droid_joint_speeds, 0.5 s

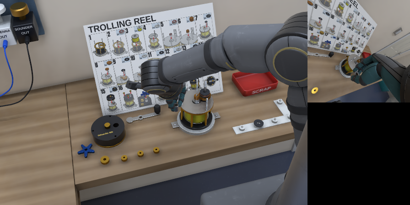R joints -35 14 7 114 -47 59 114, 415 178 992, 1 0 -100, 72 -69 1, 9, tips 13 27 105, 20 48 105, 5 49 106. Torso joints 578. Base. Camera -220 350 1658, 70 -13 -70, -23 -97 -6

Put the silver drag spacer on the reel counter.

[-0.16, 0.57, -0.10, 0.00, -0.34, -0.31, 0.60, 1.00, -0.001, 0.010, -0.002, 0.000, -0.003, -0.001, 0.000, -0.002, -0.002, 0.000, 0.000, 0.000, 0.000]
